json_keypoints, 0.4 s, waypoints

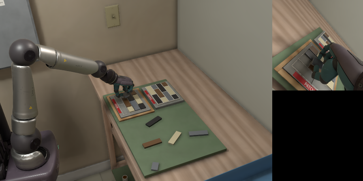R 500 265 58, 7 0 -100, 92 38 7, 11, tips 17 29 107, 18 64 108, 6 45 63, -10 43 56, -21 42 51. Base. Camera 344 -1052 969, 13 82 -56, 98 -20 -7
{"arm": {"points": [491.9, 264.7, 177.9, 486.1, 258.9, 57.2, 514.5, 270.5, 59.2], "thumb": [17.4, 28.6, 107.0], "index": [17.8, 64.0, 107.9], "middle": [6.4, 44.6, 62.7], "ring": [-9.9, 42.7, 55.8], "little": [-21.4, 41.7, 50.8]}, "base": [0.0, 0.0, 0.000]}

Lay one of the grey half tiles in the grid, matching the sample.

{"arm": {"points": [477.6, 299.6, 165.0, 478.7, 296.5, 44.7, 498.4, 299.6, 46.4], "thumb": [17.7, 35.0, 104.2], "index": [19.0, 57.7, 105.2], "middle": [6.4, 44.8, 63.4], "ring": [-10.0, 43.0, 55.6], "little": [-21.1, 41.3, 51.4]}, "base": [-0.1, 0.1, 0.000]}
